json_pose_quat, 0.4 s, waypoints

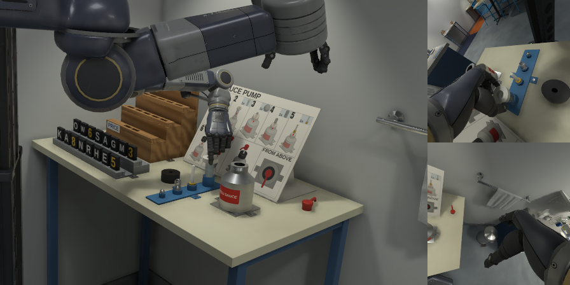R 490 63 436, 0 0 -100, 100 0 0, 96, tips 15 -12 123, 21 106 124, 4 106 125, -13 107 122, -28 104 102. L 422 446 94, 0 0 -100, 17 99 0, 25, tips 15 -19 124, 15 -73 125, 6 -43 71, -10 -40 63, -21 -39 57. Base. Camera 68 -1006 589, 23 93 -29, 97 -21 8
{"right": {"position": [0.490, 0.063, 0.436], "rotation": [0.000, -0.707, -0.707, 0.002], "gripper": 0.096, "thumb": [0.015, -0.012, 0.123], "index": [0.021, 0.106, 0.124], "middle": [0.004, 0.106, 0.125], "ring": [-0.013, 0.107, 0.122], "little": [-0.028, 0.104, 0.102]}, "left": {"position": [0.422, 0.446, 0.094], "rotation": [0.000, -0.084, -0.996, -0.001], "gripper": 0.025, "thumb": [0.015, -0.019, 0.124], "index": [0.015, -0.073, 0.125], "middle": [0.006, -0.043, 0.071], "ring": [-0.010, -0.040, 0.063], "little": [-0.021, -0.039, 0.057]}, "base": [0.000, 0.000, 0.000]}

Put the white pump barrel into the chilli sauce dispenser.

{"right": {"rotation": [0.000, -0.707, -0.707, 0.001]}, "left": {"position": [0.423, 0.442, 0.134], "gripper": 0.010, "thumb": [0.016, -0.036, 0.121], "index": [0.017, -0.055, 0.121], "middle": [0.006, -0.043, 0.066], "ring": [-0.010, -0.040, 0.060], "little": [-0.021, -0.040, 0.055]}}
